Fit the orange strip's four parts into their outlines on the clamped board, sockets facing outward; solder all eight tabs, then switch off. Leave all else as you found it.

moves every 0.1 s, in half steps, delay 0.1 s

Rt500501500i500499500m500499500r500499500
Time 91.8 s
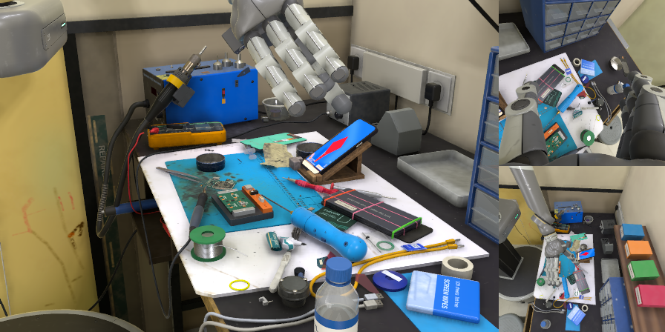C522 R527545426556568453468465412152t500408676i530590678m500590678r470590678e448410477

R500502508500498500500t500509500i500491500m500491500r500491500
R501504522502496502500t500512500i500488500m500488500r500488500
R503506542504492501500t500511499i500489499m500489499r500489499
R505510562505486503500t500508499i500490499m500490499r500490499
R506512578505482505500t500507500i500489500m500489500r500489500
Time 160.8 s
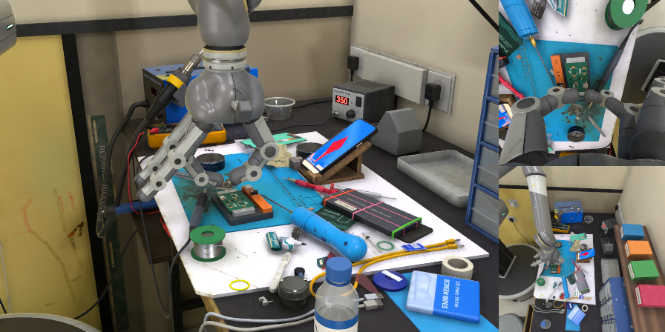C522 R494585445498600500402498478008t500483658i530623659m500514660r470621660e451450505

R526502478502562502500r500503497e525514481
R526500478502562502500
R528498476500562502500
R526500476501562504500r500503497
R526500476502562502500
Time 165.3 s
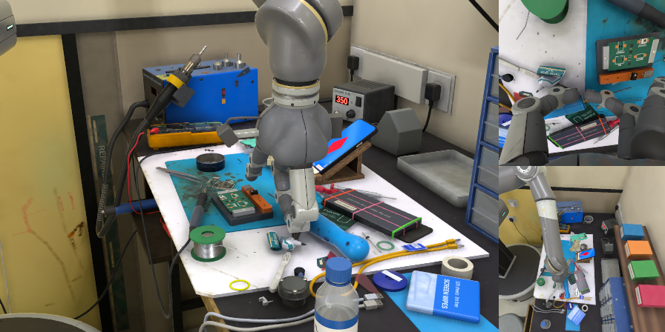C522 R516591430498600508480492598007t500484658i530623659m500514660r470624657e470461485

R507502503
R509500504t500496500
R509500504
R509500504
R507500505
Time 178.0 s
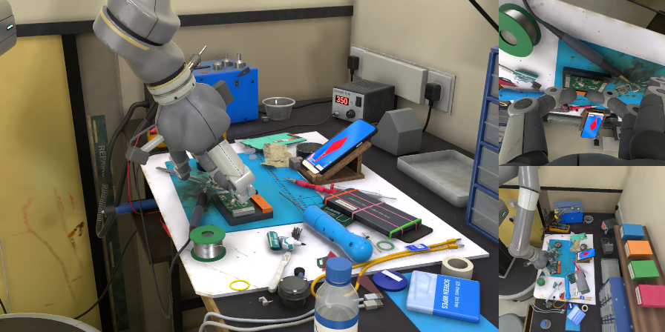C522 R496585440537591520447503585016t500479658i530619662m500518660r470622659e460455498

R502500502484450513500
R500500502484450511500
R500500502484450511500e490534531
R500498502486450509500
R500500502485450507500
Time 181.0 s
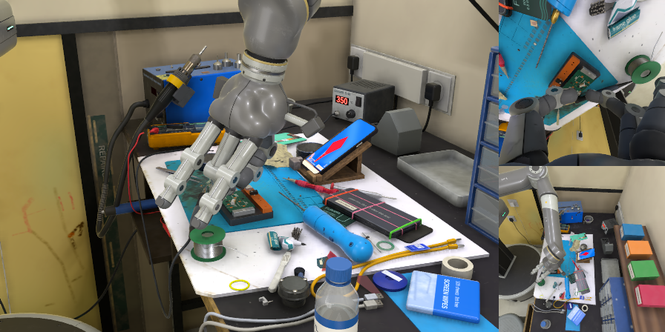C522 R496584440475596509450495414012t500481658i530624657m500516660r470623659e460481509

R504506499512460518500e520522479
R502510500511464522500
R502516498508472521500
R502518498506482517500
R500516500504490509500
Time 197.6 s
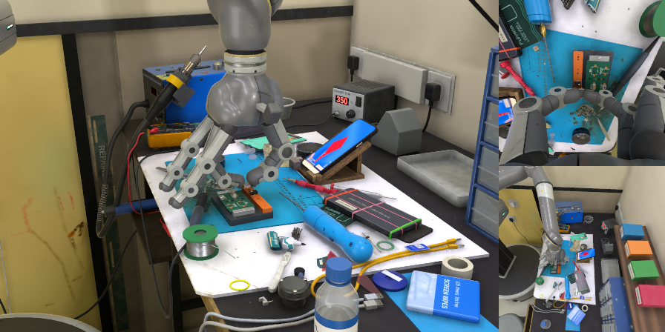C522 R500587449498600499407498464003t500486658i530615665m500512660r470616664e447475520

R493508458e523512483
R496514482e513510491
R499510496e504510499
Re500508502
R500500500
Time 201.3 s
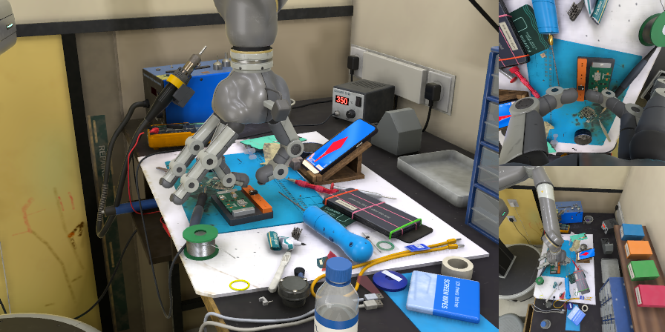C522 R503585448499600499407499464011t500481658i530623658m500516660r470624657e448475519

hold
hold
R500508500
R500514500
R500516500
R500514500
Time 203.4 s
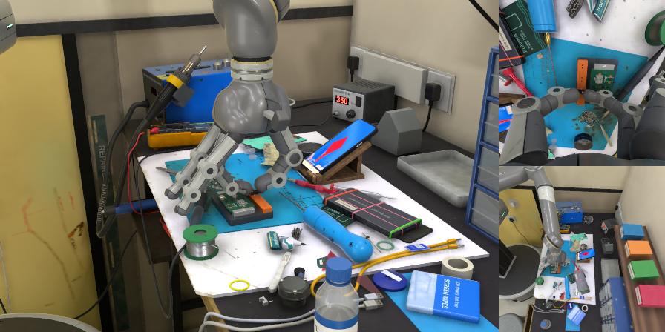C522 R503589448499600499407499463005t500484658i530618662m500512660r470615665e449477519

hold
R500494500
R500486498
R489486486
R474490471502500500500
R463496459e511504492
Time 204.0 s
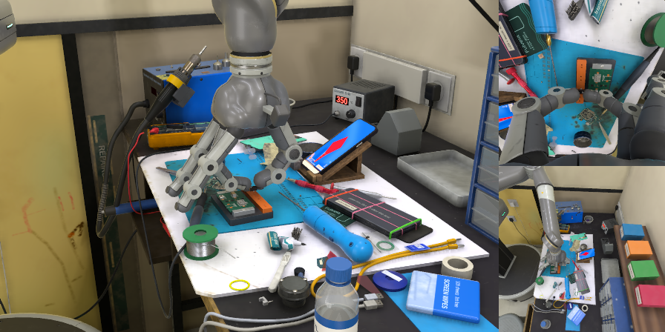C522 R502587447499600499407499463005t500484658i530616664m500512660r470614666e449475519

R460498455e511506492
R471506467
R487512484
R497512495
R500506500
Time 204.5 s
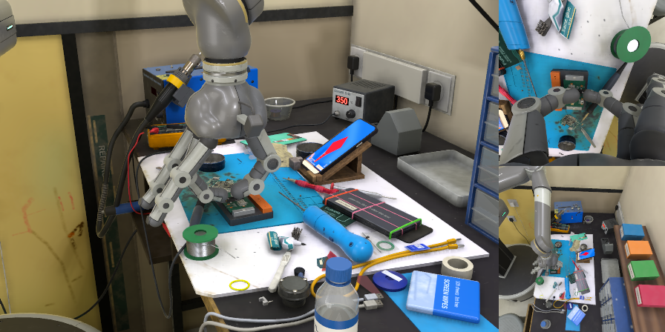C522 R494588438500600500407500463005t500484658i530616664m500512660r470614666e452476516

hold
hold
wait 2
R500502500
R500504500
hold
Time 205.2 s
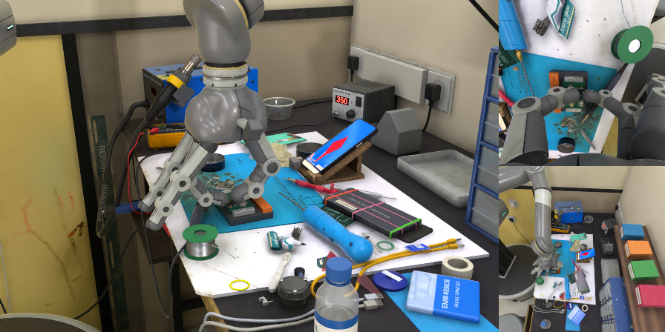C522 R494589438499600500407500463005t500484658i530616664m500512660r470614666e452477516

hold
R500504500
hold
hold
hold
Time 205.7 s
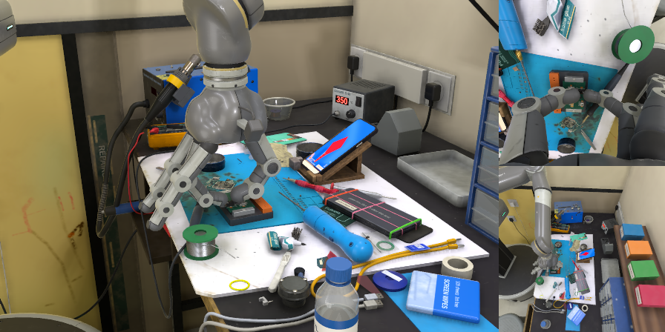C522 R494589438500600500407500463005t500485657i530616664m500513660r470614666e452477516

R500502498
hold
hold
hold
Rt500501500m500498500r500503498
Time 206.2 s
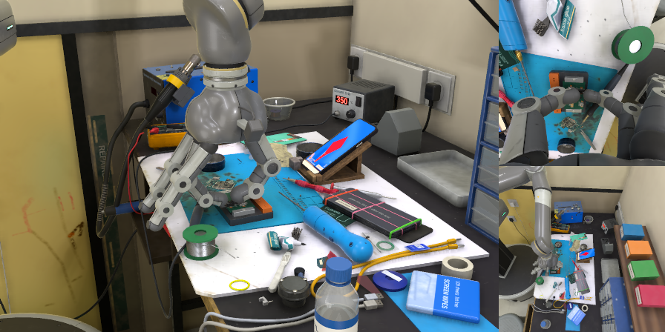C522 R494589438500600500407500463005t500485657i530616664m500513660r470614666e452477516

Rt500500499m500499500r500501500
R500500500t500498500m500502500
Rt500497500m500503500
hold
Rm500502500
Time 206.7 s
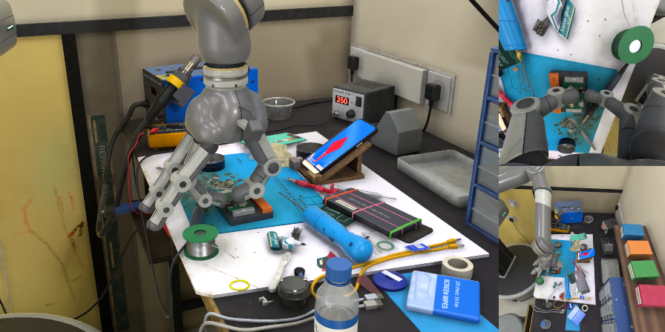C522 R494589438499600500407500463008t500483657i530616664m500514661r470614666e452477516

hold
Rt500498501
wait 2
R500494500
R500484500t500499500
R491472496500508498500t500501500i500503498m500501500r500504497
R476464493500522500500i500506495r500507494
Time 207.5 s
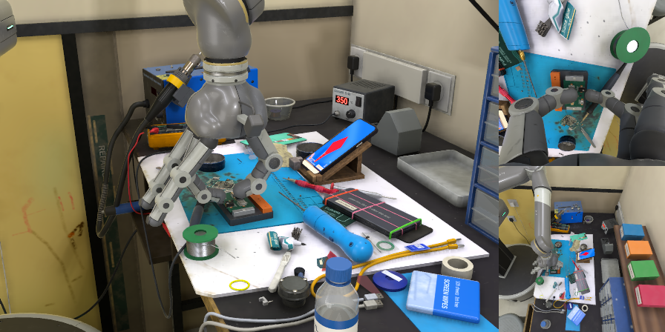C522 R494586438500600500407500464012t500481658i530616664m500516661r470614666e452476516

R472464492500528500500i500506495r500506495
R478472490500526500500i500505495m500500499r500505495
R484484493500516500500i500504497r500505496e496490501
R493492497500508500500
R498498498
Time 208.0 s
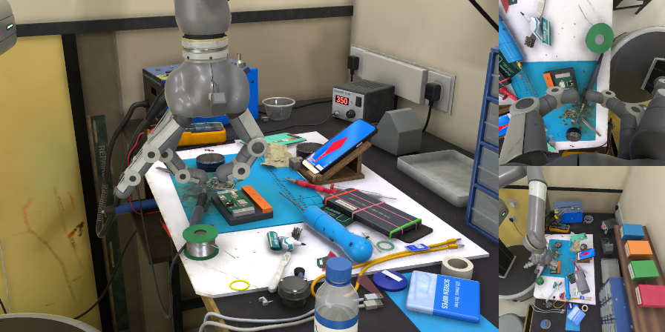C522 R488579436501600500401501484011t500482658i530624657m500516660r470618663e449469517

Rr500505495
hold
Rr500503497
Rr500503497
Rt500497503i500499501m500503503r500502498
Rt500482514i500491507m500518514r500497502
Rt500458522i500482513m500545521r500484510
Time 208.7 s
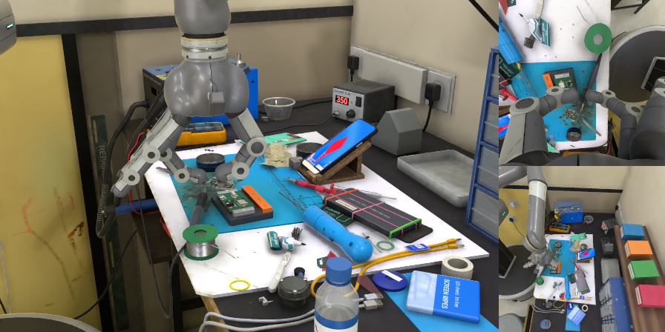C522 R488579435500600500401500484012t500481658i530624657m500516660r470620661e449469517

Rt500439517i500472518m500561516r500476514
Rt500444506i500475514m500555504r500480510
Rt500461497i500482509m500533497r500490504
Rt500479496m500515497
Rt500491497r500499499
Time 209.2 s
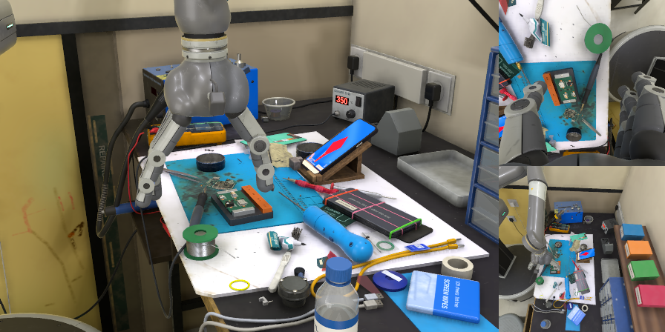C522 R488579436500600500401500484145t500417679i530594677m500585679r470591679e449469517

Rt500496499
Rt500507499i500491500m500491500r500491500
Rt500511499i500488500m500488500r500488500
Ri500489499m500490499r500489499
R498500500t500509499i500490499m500490499r500489499
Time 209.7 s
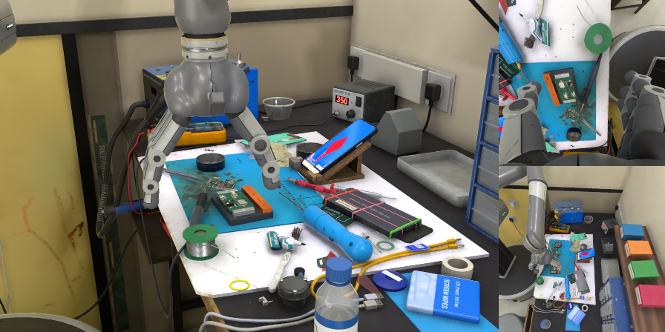C522 R488579436500600500401500484144t500415677i530583679m500582679r470583679e449469517

R498500500500502500500t500507500i500489500m500489500r500489500
R498502498t500507500i500488500m500488500r500487500
R498502498500502500500t500507500i500487500m500488500r500487500
Rt500507500i500488500m500489500r500488500
R498500500500502500500t500508500i500488500m500488500r500488500
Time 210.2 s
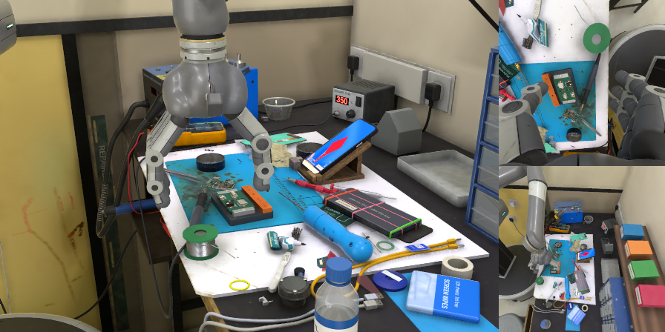C522 R488579435500600500401500486116t500426676i530565678m500565678r470565678e449469517

R496502499500504500500t500508499i500488500m500488500r500487500
R496502499500504500500t500509499i500488500m500488500r500488500
R498502498500504500500t500510500i500488500m500488500r500488500
R498502498500504500500t500511500i500488500m500488500r500488500
R496502499500504500500t500512500i500488500m500488500r500488500
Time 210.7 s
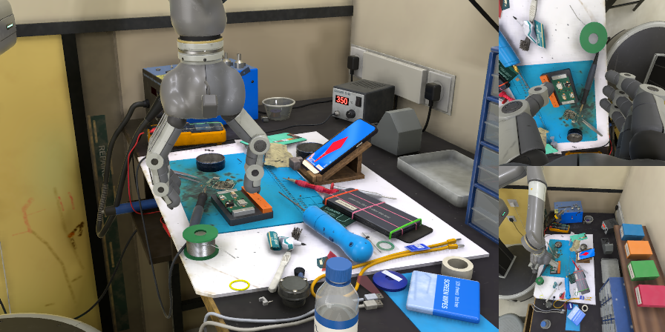C522 R487580435500600500401500489088t500437676i530548678m500548678r470547678e449469517

R496502499500504500500t500511500i500489500m500488500r500490500
R496502499500504500500t500511500i500495500m500495500r500495500
R495502497500506500500t500512500i500496500m500495500r500496500
R493502497500506500500t500512500m500498500r500498500
R494502499500504500500t500512500i500498500
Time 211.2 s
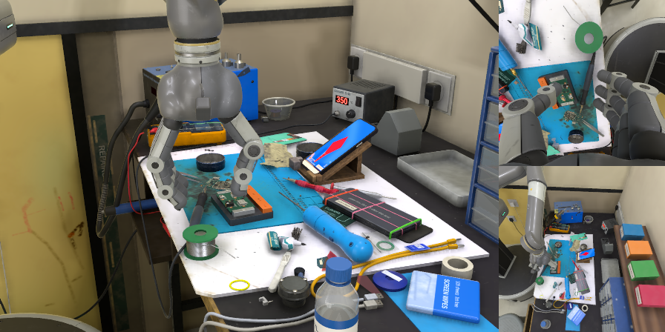C522 R486580435500600500400500493059t500453676i530535678m500535678r470535678e449468516

R496504499500504500500t500505499i500496499m500496499r500496499
R496504499500506502500t500503500i500499500m500499500r500499500
R496502499t500504499i500498500m500498500r500498500
R496502499500504500500t500511498i500495499m500495499r500496499
R496502499500504500500t500502500i500499500m500500499r500500501
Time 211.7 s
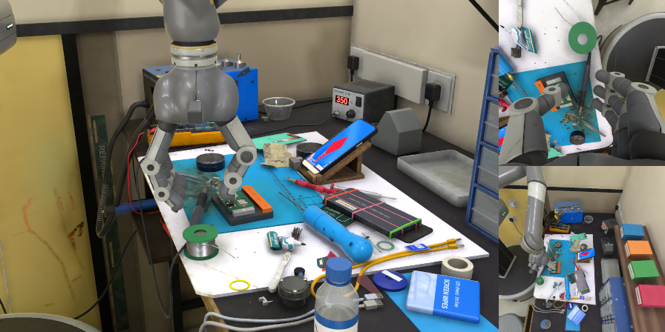C522 R484581434500600500400500498046t500462676i530532678m500532678r470532678e450468516

R496502499500504500500i500502500m500502500r500502500
R496502499500504500500t500497501
R496502499500504500500r500502500
R498502498500504500500
R498500498500504500500
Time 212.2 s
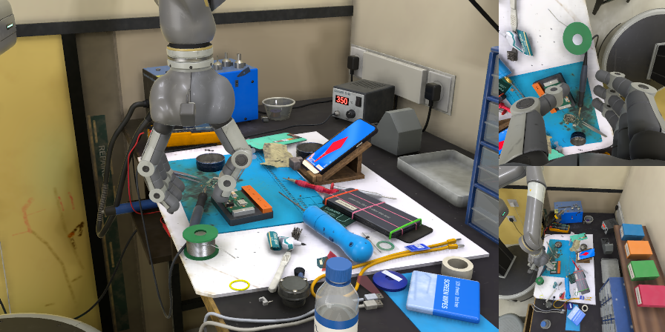C522 R483582434500600500400500502044t500465676i530532678m500532678r470532678e450468516

R498500498
R498502498500502500500
R498502498
R498500498500502500500
hold
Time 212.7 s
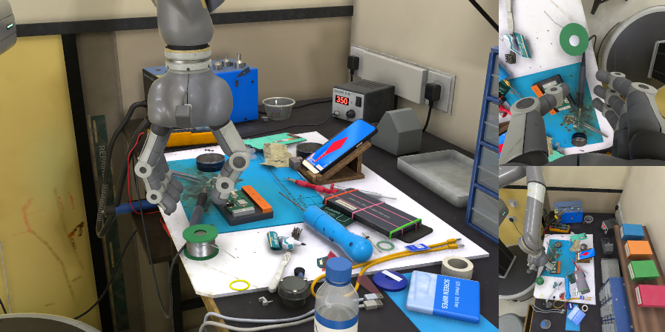C522 R483582434500600500400500504044t500465676i530533678m500532678r470533678e450468516

R498500500500502500500
hold
hold
hold
R500508500t500504500i500496500m500496500r500495500
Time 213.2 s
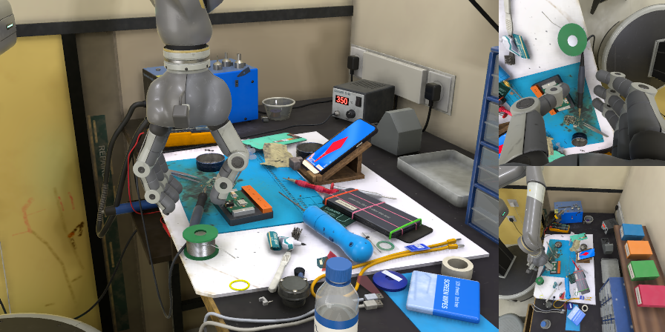C522 R482582434500600500400500506044t500465676i530533678m500532678r470533678e450468516

R500516500e503518504
R500524500t500504500m500496500
R500526500500502500500t500504500i500496500m500496500r500495500
R500522500t500504500i500496500m500496500r500496500
R500518500t500504500m500496500r500496500
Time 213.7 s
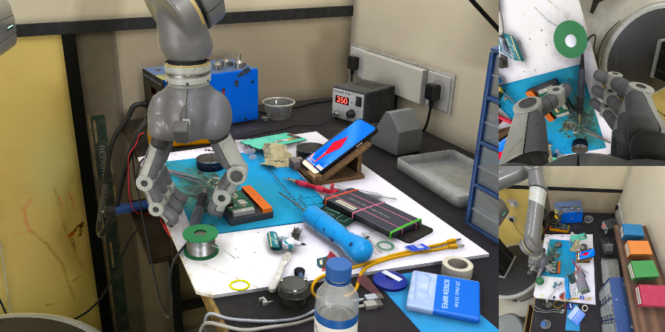C522 R482588434500600500400500507034t500470676i530528678m500527678r470527678e451472516

Rt500504500i500496500m500496500r500495500
Rt500504500i500496500m500496500
Rm500496500r500496500
Rt500504500i500496500m500496500r500495500
Rt500504500m500496500
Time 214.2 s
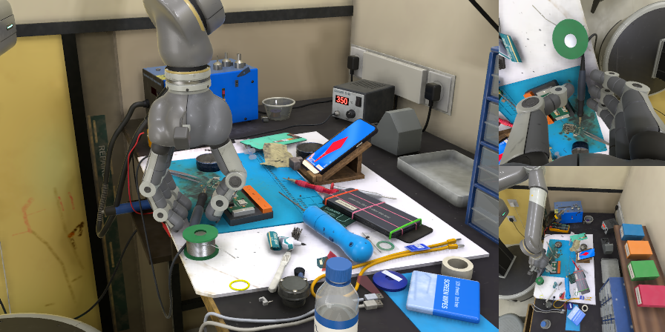C522 R482589434500600500400500507024t500474675i530523677m500522678r470521678e452473515

Ri500496500m500496500r500496500
Rt500504500i500496500m500496500r500495500
Rt500504500m500496500
Rt500504500i500496500m500496500r500495500
Rt500504500i500496500m500496500r500495500
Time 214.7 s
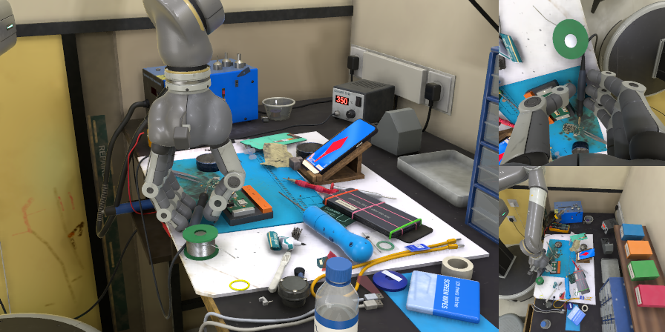C522 R482589434500600500400500507016t500477676i530517678m500516678r470515678e452473515

Rt500505500m500496500r500495500
Ri500496500m500495500r500495500
Rt500501500i500496501m500495500r500499500
Rt500499500m500501500
Ri500496500r500501499
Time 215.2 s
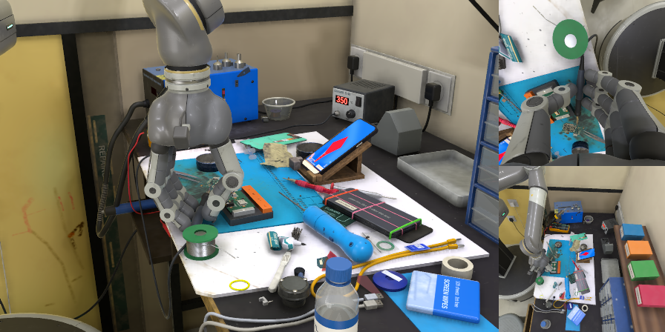C522 R482589434500600500400500507010t500479676i530512678m500512679r470511679e452473515

R498498500t500502499i500499499m500498499r500498499
R496492503500502500500t500506498i500498499m500495499r500496499
R495488503500506500500t500507498
R493488504500506500500
R496494501500504500500i500499499
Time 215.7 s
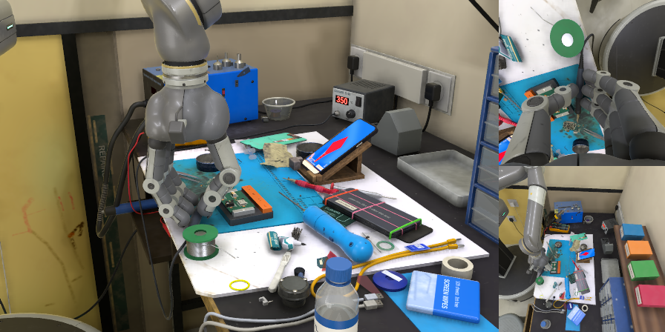C522 R481587434500600500400500509003t500483675i530510678m500509677r470508677e451471516

R498498500t500503499i500498499m500498499r500498499
Rt500500502i500498501m500498501r500499501
Rt500501502i500498501
Rt500502502i500498501m500499501
Rt500504500
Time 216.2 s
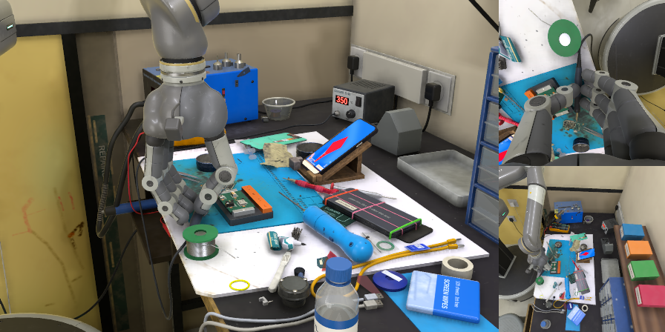C522 R481586435500600500401500511000t500485676i530508678m500507678r470507678e450470516

Rt500498500i500507500m500507500r500508500
R502502500500500502500t500488500i500516500m500509499r500516500
R504502497t500482500i500516500m500516500r500516500
R504502497500498502500t500482499i500512500m500513500r500512500
R504500497500498502500t500493500i500506500
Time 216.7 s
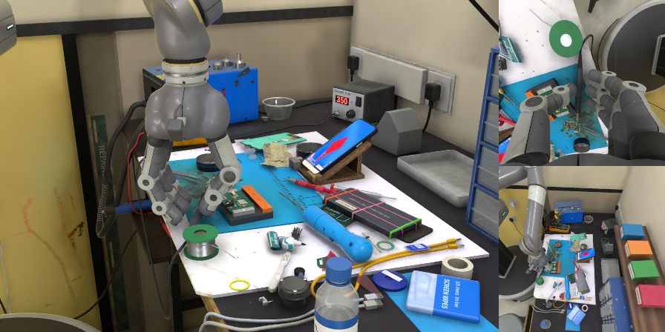C522 R481587434499600500401499510020t500475676i530521678m500519678r470520678e451470516

R504500497500498502500t500499500r500503500
R504502497500498502500t500503500
hold
R500504500t500502500
R500506500
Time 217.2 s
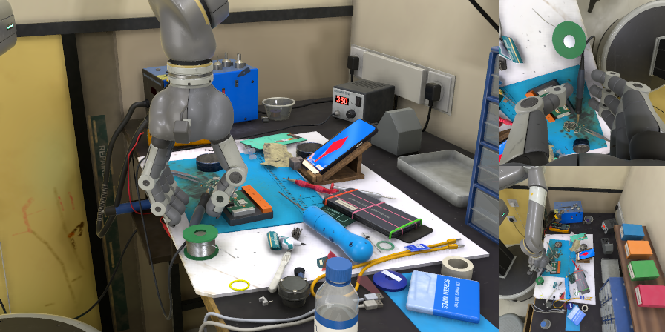C522 R482587434498600500400498509029t500472676i530525678m500525678r470525678e452471515

R500508498
R500510498
R500508500
R500506500
hold
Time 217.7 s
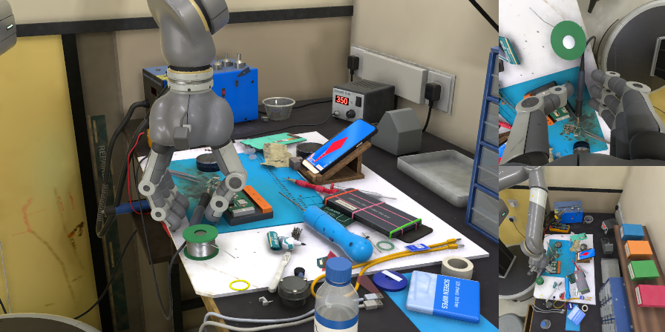C522 R482589434498600500400498509028t500473675i530525678m500525678r470525678e453472514

R500508500500500502500t500499501
hold
hold
Rt500498501
Rt500497502
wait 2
R498504500500502498500t500496502
R496500501499506494500
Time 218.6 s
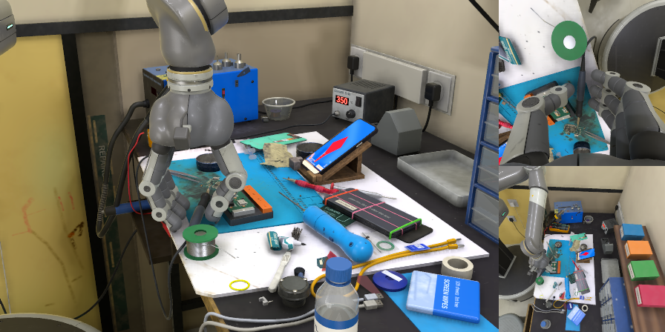C522 R482589434499600500400499509027t500474675i530525678m500525678r470525678e453472514

R494502499498504492500
R493502495498502490500
R495504495498500492500t500500499
R498506498499500496500t500501499r500502501
R500506498500500498500t500502499
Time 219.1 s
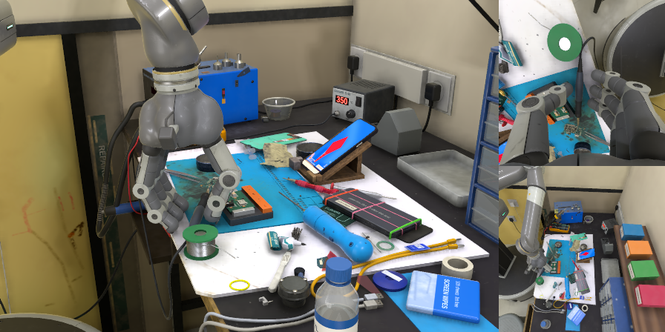C522 R481589433506600499401506511030t500471677i530525678m500525678r470523677e451471516

Rr500503502
Rr500504502
hold
Rr500505502
Ri500501500
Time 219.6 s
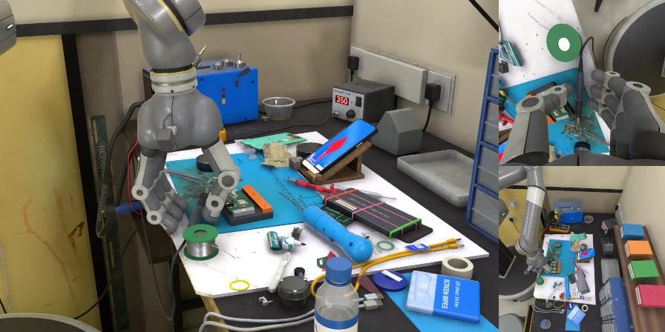C522 R481589433507600500401507511029t500472676i530524678m500525678r470523677e452471515

Rr500506503
hold
Rr500507503
hold
hold
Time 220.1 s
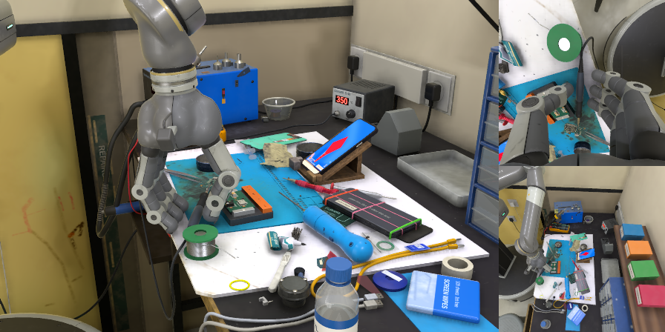C522 R481589433507600500401507511029t500472676i530525678m500525678r470523677e452471515

R500498500r500508503
R498490500498500498500e487502515
R491480504497500495500r500503501
R481472508498500490500r500497499
R479478506498500492500r500495498
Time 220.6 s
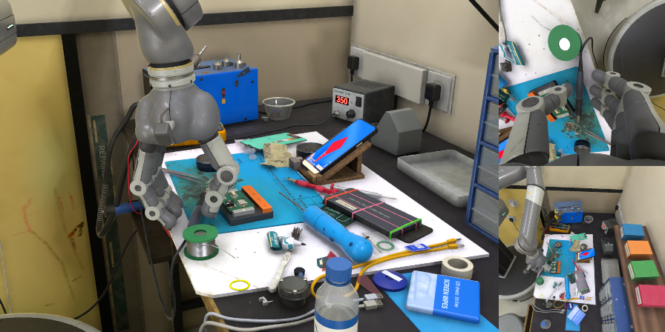C522 R480586433509600499401509512029t500472676i530525678m500525678r470530680e449470517

R481490506499500494500
R488498502499500496500
R494500501
hold
hold
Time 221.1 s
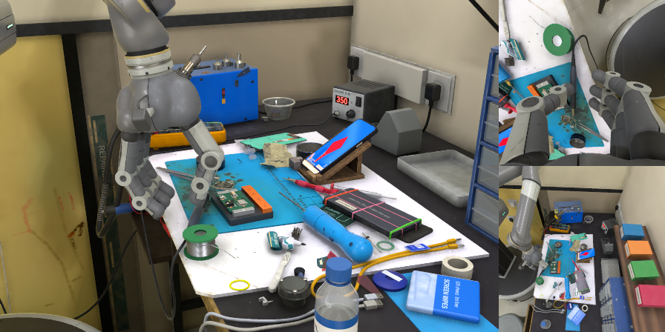C522 R476583435514599498402514511029t500473676i530525678m500525678r470525678e445467520

Rt500493500i500493500m500494500r500493500
Rt500482500i500486495m500486495r500486495
Rt500482500i500486495m500486495r500486495
Rt500482500i500486495m500486495r500486495
Rt500487500i500486494m500486494r500486494
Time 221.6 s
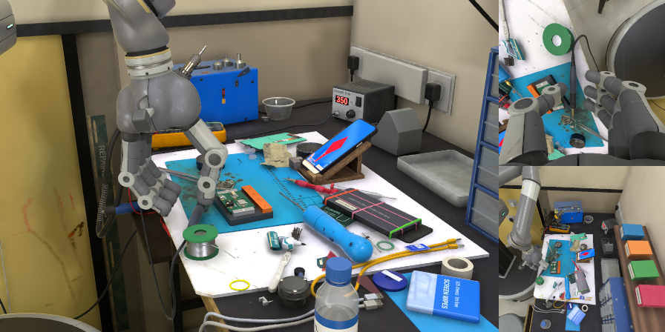C522 R476583435514599498402514511031t500458676i530513674m500512674r470513674e445467520

Ri500487493m500487493r500487493
Ri500487493m500488493r500487493
hold
hold
Rt500505499i500503504m500503504r500504504
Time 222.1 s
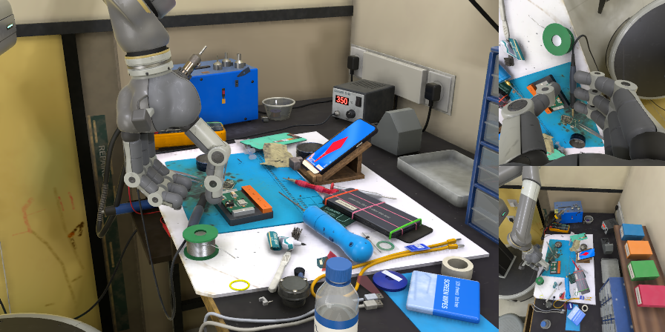C522 R476583435514599498402514511024t500448676i530495666m500496666r470495666e445467520

hold
Ri500505504m500504504
hold
hold
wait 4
R502510502499500496500
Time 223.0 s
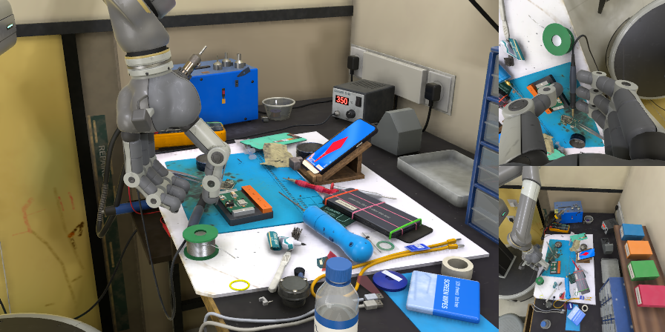C522 R476583435514599498402514511023t500453675i530500670m500499670r470500670e445467520

R503520504498500492500
R500524502498500492500
R500524500501500494500
R500522500
R502518500
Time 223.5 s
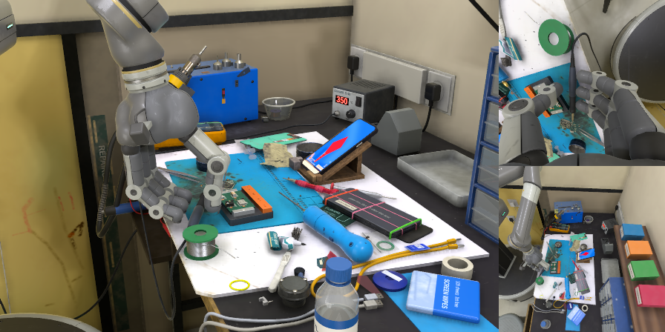C522 R477588435519598498403519511023t500453675i530500670m500499670r470500670e446471520

R502512500
R500508500
hold
Rm500501501r500501501
Rm500502501
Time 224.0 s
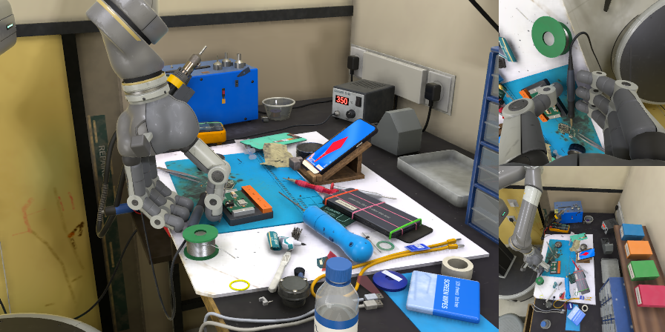C522 R477591435519598498403519512024t500453675i530500670m500500670r470499670e447473520

Rm500503501r500502502
Rm500504502
Rm500504503r500503503
Rm500504503
hold
Rt500511500m500500499r500501499
Rt500509502
Rt500509501m500499499
Rt500509501
Rt500510501
